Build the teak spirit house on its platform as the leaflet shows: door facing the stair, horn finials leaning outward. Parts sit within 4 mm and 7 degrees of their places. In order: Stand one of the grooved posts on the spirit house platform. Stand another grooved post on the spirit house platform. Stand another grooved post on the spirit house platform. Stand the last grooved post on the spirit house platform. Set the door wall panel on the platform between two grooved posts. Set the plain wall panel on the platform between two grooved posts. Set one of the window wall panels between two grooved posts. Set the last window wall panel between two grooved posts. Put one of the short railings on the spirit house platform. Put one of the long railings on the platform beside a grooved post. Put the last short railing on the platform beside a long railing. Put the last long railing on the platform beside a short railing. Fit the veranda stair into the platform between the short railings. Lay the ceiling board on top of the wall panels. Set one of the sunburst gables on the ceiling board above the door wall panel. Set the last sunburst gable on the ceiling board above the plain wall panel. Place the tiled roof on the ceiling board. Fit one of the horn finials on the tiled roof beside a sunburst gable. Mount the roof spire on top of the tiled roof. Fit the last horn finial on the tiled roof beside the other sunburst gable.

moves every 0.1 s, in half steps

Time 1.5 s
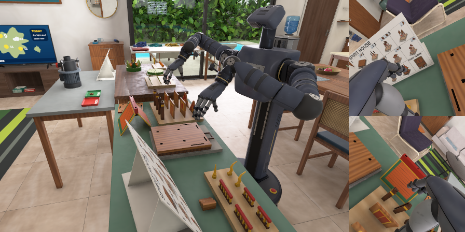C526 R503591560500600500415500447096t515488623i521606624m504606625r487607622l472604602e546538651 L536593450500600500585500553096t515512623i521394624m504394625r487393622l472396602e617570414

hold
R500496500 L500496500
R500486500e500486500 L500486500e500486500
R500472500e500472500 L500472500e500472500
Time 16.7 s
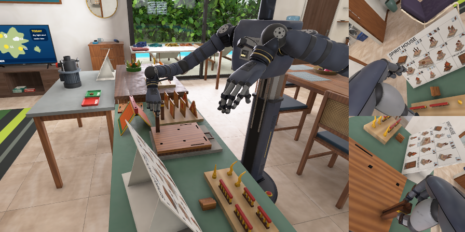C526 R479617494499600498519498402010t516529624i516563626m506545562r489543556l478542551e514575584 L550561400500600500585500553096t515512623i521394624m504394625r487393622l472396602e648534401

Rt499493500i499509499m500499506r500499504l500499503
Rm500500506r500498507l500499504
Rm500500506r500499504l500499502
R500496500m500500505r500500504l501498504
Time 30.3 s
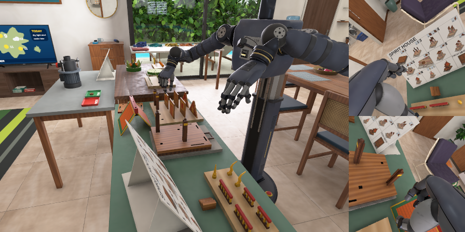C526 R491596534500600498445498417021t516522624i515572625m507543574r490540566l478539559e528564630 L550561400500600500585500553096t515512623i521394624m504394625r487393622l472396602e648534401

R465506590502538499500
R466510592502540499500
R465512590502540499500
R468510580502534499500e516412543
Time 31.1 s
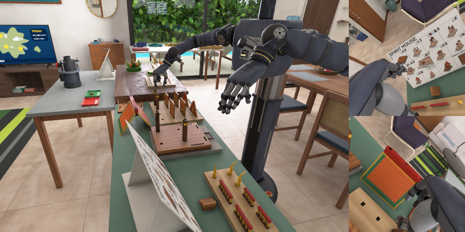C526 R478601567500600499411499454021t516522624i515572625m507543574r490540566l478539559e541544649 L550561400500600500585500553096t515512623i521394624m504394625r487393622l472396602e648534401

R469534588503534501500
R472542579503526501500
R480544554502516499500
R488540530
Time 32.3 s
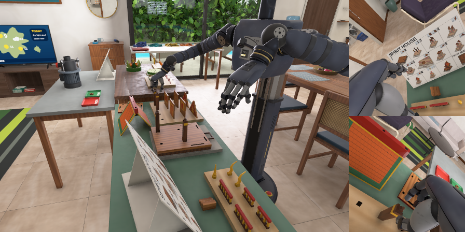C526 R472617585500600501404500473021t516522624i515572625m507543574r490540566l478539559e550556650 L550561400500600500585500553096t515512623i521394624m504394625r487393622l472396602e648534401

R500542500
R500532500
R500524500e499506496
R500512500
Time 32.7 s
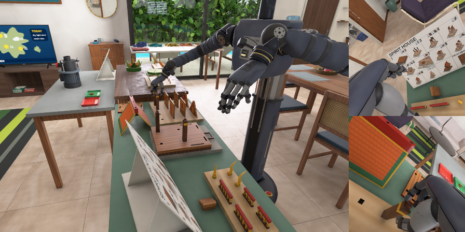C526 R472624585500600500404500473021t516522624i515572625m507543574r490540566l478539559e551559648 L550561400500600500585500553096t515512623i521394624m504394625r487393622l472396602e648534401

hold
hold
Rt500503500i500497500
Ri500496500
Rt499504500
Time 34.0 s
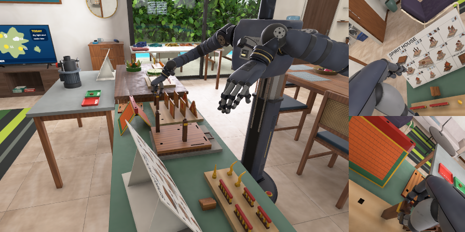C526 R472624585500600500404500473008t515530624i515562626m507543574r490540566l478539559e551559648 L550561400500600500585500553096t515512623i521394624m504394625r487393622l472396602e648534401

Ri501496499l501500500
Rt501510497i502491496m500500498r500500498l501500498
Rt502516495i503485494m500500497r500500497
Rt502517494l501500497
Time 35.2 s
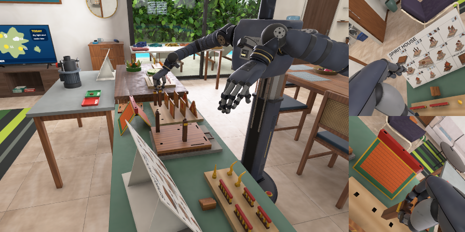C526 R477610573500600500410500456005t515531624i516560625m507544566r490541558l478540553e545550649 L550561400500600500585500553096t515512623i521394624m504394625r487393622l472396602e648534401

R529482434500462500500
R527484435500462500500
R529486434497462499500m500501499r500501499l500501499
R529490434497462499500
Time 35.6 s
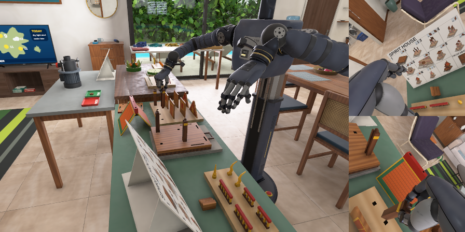C526 R484606557500600500429500430006t515532624i516560625m507544563r490541557l478541551e538547646 L550561400500600500585500553096t515512623i521394624m504394625r487393622l472396602e648534401

R529492434498464501500
R529492434500464500500r500502499
R530494436499462498500
R530494436499462498500
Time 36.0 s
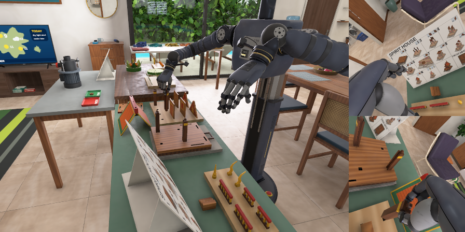C526 R490605544500600500451500413006t515532624i516560625m507545563r490543556l478542551e533557639 L550561400500600500585500553096t515512623i521394624m504394625r487393622l472396602e648534401

R529496434498464501500
R529496434498464501500
R529498434500462500500
R527498435500462500500
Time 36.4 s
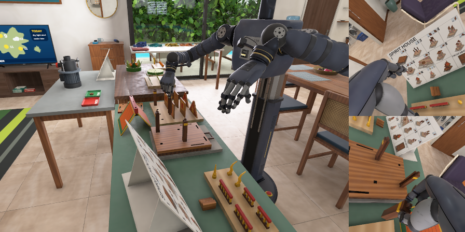C526 R496604529500600500476500403006t515532624i516560625m507545563r490543556l478542551e528566628 L550561400500600500585500553096t515512623i521394624m504394625r487393622l472396602e648534401

R529500434500462500500
R530502436499464498500
R530504436499464498500
R529506434500464500500
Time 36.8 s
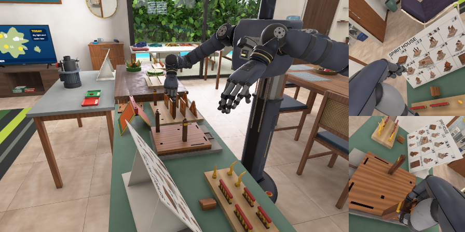C526 R501605517500600500500500400006t515532624i516560625m507545563r490543556l478542551e523572615 L550561400500600500585500553096t515512623i521394624m504394625r487393622l472396602e648534401

R529508434498464501500
R528514436498468501500
R524520449500480500500
R517522464500492500500
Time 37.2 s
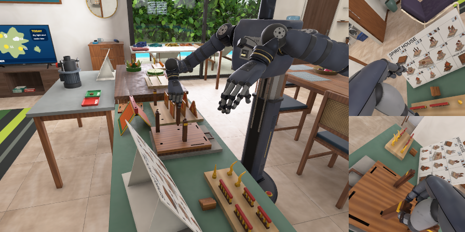C526 R507609503500600500523500403006t515532624i516560625m507545563r490543556l478542551e519577601 L550561400500600500585500553096t515512623i521394624m504394625r487393622l472396602e648534401

R509514484
R503506497
hold
hold
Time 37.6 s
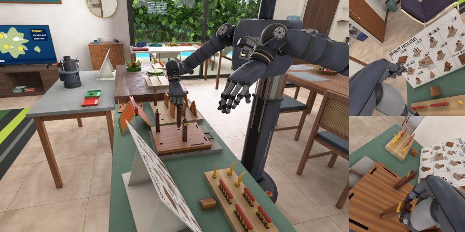C526 R508610502500600500523500403006t515532624i516560625m507545563r490543556l478542551e520578599 L550561400500600500585500553096t515512623i521394624m504394625r487393622l472396602e648534401

R500506500
R500512500
R500512500
R500510500
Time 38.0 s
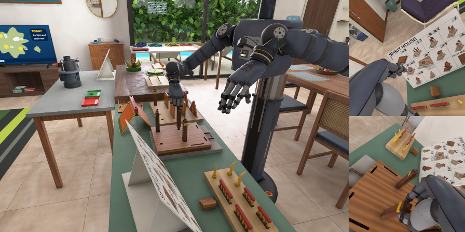C526 R508612502500600500523500403006t515532624i516560625m507545563r490543556l478542551e520579599 L550561400500600500585500553096t515512623i521394624m504394625r487393622l472396602e648534401

R500512500
R500514500
R500510500
hold
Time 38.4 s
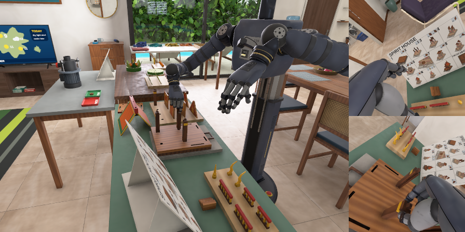C526 R508614502500600500523500403006t515532624i516560625m507545563r490543556l478542551e521579599 L550561400500600500585500553096t515512623i521394624m504394625r487393622l472396602e648534401

hold
hold
R500506500
R500510500
R500510500
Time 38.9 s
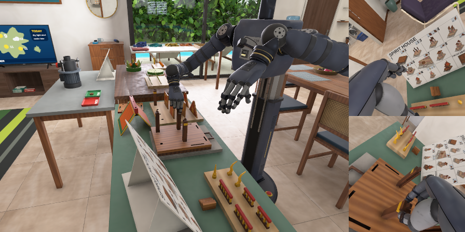C526 R508616502500600500523500403006t515532624i516560625m507545563r490543556l478542551e521580599 L550561400500600500585500553096t515512623i521394624m504394625r487393622l472396602e648534401

R500508500t501512496i502489496
Rt500504499i500496499
Rt500499500i500501500
Rt500498500i500502500
Rt500497500i500503500
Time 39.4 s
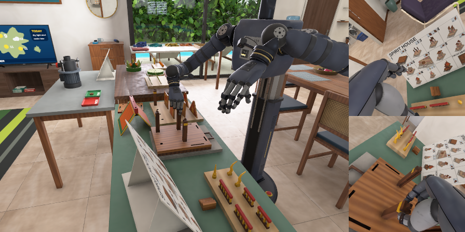C526 R508617502500600500523500403009t515529624i516562625m507545563r490543556l478542551e522580599 L550561400500600500585500553096t515512623i521394624m504394625r487393622l472396602e648534401

Rt500496500i500504500
Rt500492500i499510500m500500502r500498504l500498504
Rt500494500m499499507l500499503
Ri500506500m499499509r500498507l501498506
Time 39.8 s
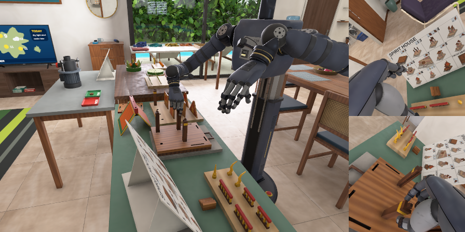C526 R508617502500600500523500403020t515522624i515571625m506544567r490541559l478540554e522580599 L550561400500600500585500553096t515512623i521394624m504394625r487393622l472396602e648534401

Rr500500504
R500496500m500500505r500500504l500500503
R500478500l500500502
R499458503r500500502l500500502
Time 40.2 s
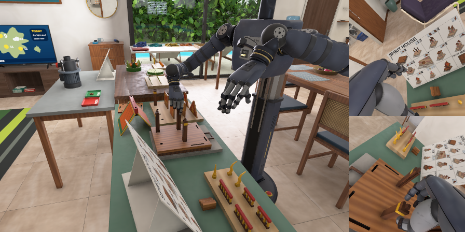C526 R508614502500600500523500403021t515522624i515572625m506543574r490541564l478539558e521579599 L550561400500600500585500553096t515512623i521394624m504394625r487393622l472396602e648534401

R493438515
R487428535r500499501
R474438563r500499501
R464456588500498500500
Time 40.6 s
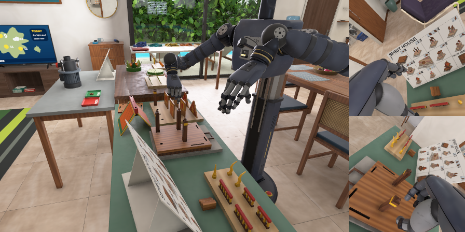C526 R504601511500600500523500403021t515522624i515572625m506543574r490540565l478539559e518573605 L550561400500600500585500553096t515512623i521394624m504394625r487393622l472396602e648534401

R458472601
R457480603499498498500
R457486603
R457492603502498499500
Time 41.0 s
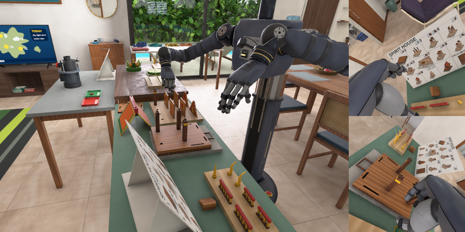C526 R496597531500600499524499403021t515522624i515572625m506543574r490540566l478539559e522564623 L550561400500600500585500553096t515512623i521394624m504394625r487393622l472396602e648534401

R457496603
R455498604500498500500
R456502606500496500500
R458504605
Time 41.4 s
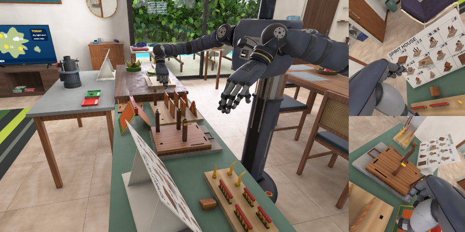C526 R486596556500600499526499403021t515522624i515572625m506543574r490540566l478539559e527553636 L550561400500600500585500553096t515512623i521394624m504394625r487393622l472396602e648534401

R457506603
R457510603502498499500
R457514603
R457516603
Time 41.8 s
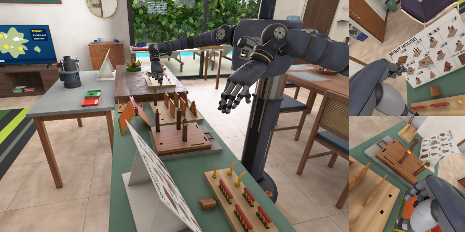C526 R477599578500600499527499404021t515522624i515572625m506543574r490540566l478539559e531543643 L550561400500600500585500553096t515512623i521394624m504394625r487393622l472396602e648534401

R457522603503498501500
R458528601
R463538590500498500500
R469544578
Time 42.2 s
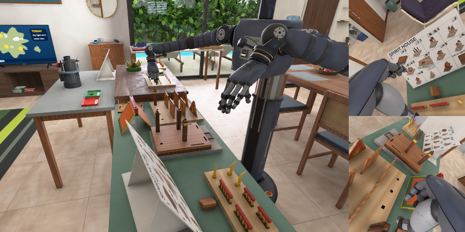C526 R469604596500600499528499404021t515522624i515572625m506543574r490540566l478539559e532544643 L550561400500600500585500553096t515512623i521394624m504394625r487393622l472396602e648534401

R479546553502498499500
R488542530
R495528510
hold
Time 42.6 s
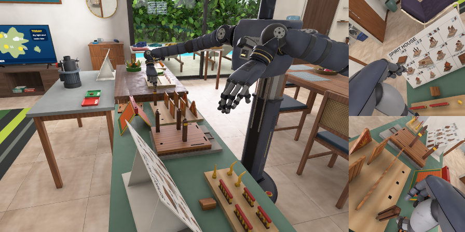C526 R466612604500600499529499404021t515522624i515572625m506543574r490540566l478539559e531550640 L550561400500600500585500553096t515512623i521394624m504394625r487393622l472396602e648534401

hold
hold
R501518502
R501536502
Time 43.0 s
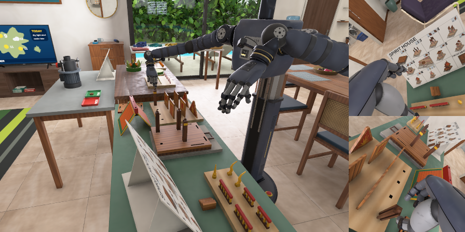C526 R466614604500600500529500404021t515522624i515572625m506543574r490540566l478539559e531551640 L550561400500600500585500553096t515512623i521394624m504394625r487393622l472396602e648534401

R500544500
R500540500
R499534498
R500524500
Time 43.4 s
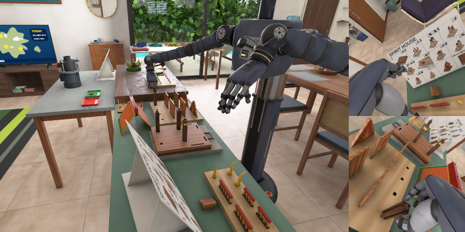C526 R466623604500600500529500404021t515522624i515572625m506543574r490540566l478539559e530556637 L550561400500600500585500553096t515512623i521394624m504394625r487393622l472396602e648534401

R502512499
hold
R500500500
Rt500503500i500497500
Ri500496500
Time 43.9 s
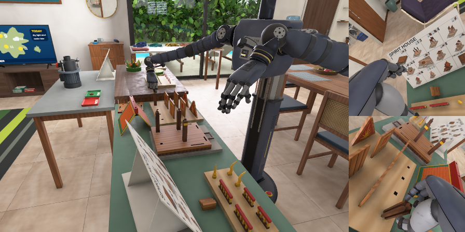C526 R466624604500600500529500404021t515522624i515572625m506543574r490540566l478539559e530557636 L550561400500600500585500553096t515512623i521394624m504394625r487393622l472396602e648534401

Rt500504500
Ri500496500
Rt500503500i500496500
hold
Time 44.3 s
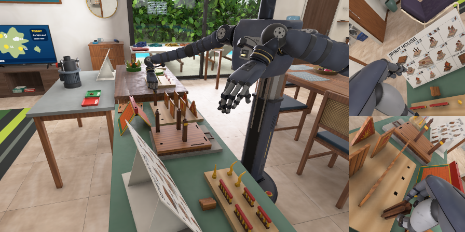C526 R466624604500600500529500404015t515526624i516568625m506543574r490540566l478539559e530557636 L550561400500600500585500553096t515512623i521394624m504394625r487393622l472396602e648534401

Rt500503500i500496500
Ri500496500
Rt500503500i500496500
Rt500503500i500496500
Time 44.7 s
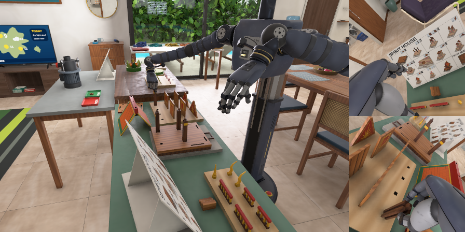C526 R466624604500600500529500404009t515529624i516563625m506543574r490540566l478539559e530557636 L550561400500600500585500553096t515512623i521394624m504394625r487393622l472396602e648534401

Ri500496500
Rt500499500i500499499
Rt500506499i501493498m500500499r500500499
Rt501513496i502488495m500500497r500500497l501500497
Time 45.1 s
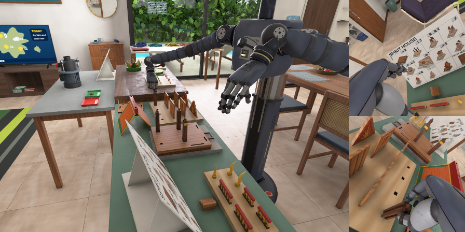C526 R466624604500600500529500404008t515530624i516560625m506544574r490540565l478539559e530557636 L550561400500600500585500553096t515512623i521394624m504394625r487393622l472396602e648534401

R500498500t501517495i502485495
R500486500m500500497r500500497
R500470500t502516495m500500497r500500497l501500498
R501450497i503485495m500500497l501500498
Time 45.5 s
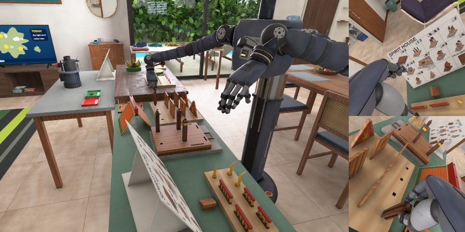C526 R466620604500600500529500404006t515531624i516560625m506544570r491540561l479539556e530555637 L550561400500600500585500553096t515512623i521394624m504394625r487393622l472396602e648534401

R503434490m500500497r500500497l500500498
R505418473m500500497r500500497l500500498e504452522
R508410452
R510414434500502500500m500500497r499501498l500501498
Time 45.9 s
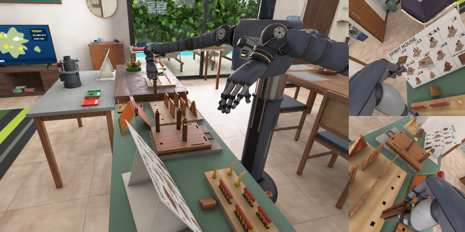C526 R467602597500600500529500404006t515531624i517560625m506544566r491540558l479539553e531546642 L550561400500600500585500553096t515512623i521394624m504394625r487393622l472396602e648534401

R511422421
R512434412m500500497
R514442405m500501498r500501499l500501499
R515450403
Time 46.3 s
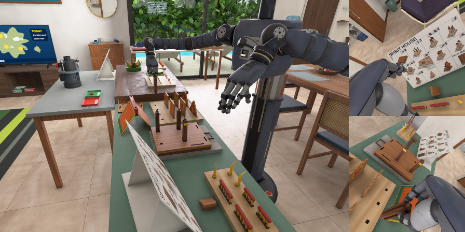C526 R470590581500600500528501404006t515531624i517560625m507544563r490541557l479541552e528546639 L550561400500600500585500553096t515512623i521394624m504394625r487393622l472396602e648534401

R514456399500502500500
R515460396r500501499l500501499
R514464394498502501500
R516468394
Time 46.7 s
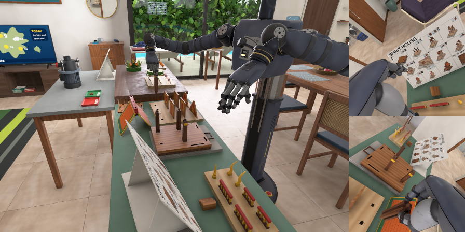C526 R473580556500600500527501404006t515531624i517560625m506545563r490542556l478542551e521552629 L550561400500600500585500553096t515512623i521394624m504394625r487393622l472396602e648534401

R516472394
R516476394499502498500
R517478391
R517480391
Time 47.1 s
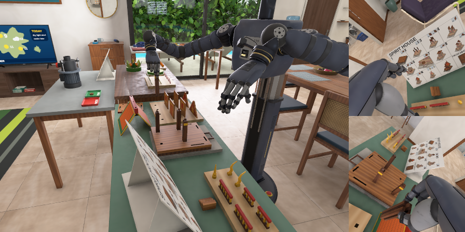C526 R476576536501600501526500403006t515531624i517560625m506545563r490542556l478542551e512557614 L550561400500600500585500553096t515512623i521394624m504394625r487393622l472396602e648534401

R515484392t503516495r500501500
R515488392498502501500
R517490391
R517494391
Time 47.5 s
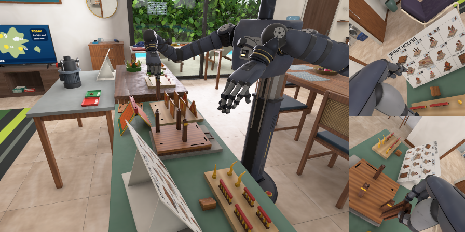C526 R480573509501600500525500403006t516531624i517560625m506545563r490543556l478542551e506559595 L550561400500600500585500553096t515512623i521394624m504394625r487393622l472396602e648534401

R517498389499502503500
R517502389
R517506391
R517512391500502500500e500490415
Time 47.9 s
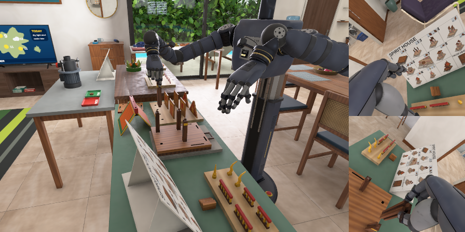C526 R483574486500600501524500403006t516531624i517560625m506545563r490543556l478542551e504558576 L550561400500600500585500553096t515512623i521394624m504394625r487393622l472396602e648534401

R516522394
R513540403
R512560417
R507584450
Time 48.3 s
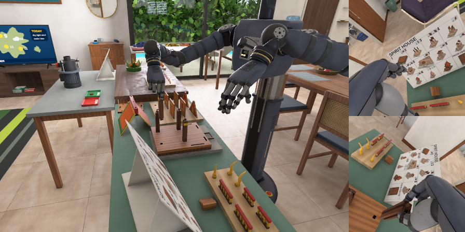C526 R486582468500600501524501403006t516531624i517560625m506545563r490543556l478542551e507558558 L550561400500600500585500553096t515512623i521394624m504394625r487393622l472396602e648534401

R504602482
R498606501
R500598504
R499578503t503516495
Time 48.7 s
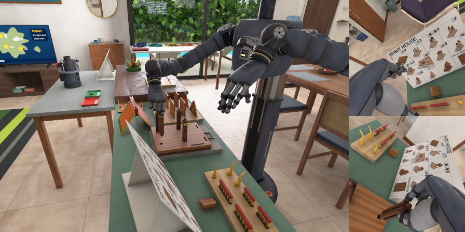C526 R486605466500600501524501403006t516531624i517560625m506545563r490543556l478542551e511566558 L550561400500600500585500553096t515512623i521394624m504394625r487393622l472396602e648534401

R500556500
R500526500
hold
R501498502
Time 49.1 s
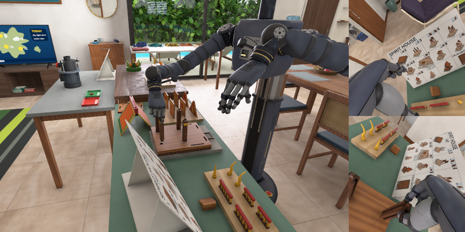C526 R486610465500600501524500403006t516531624i517560625m506545563r490543556l478542551e513569558 L550561400500600500585500553096t515512623i521394624m504394625r487393622l472396602e648534401

hold
R500500500498500501500
R499504498496500501500
R499510498495500504500
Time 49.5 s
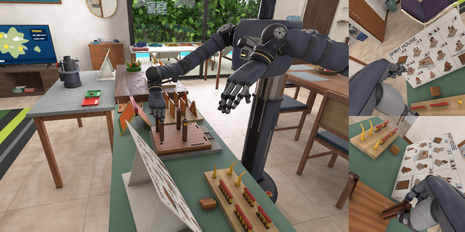C526 R486611465499600499524499403006t517531624i517560625m506545563r490543556l478542551e513570558 L550561400500600500585500553096t515512623i521394624m504394625r487393622l472396602e648534401

R500510500
R501508502498500501500
R498506501
R498506501
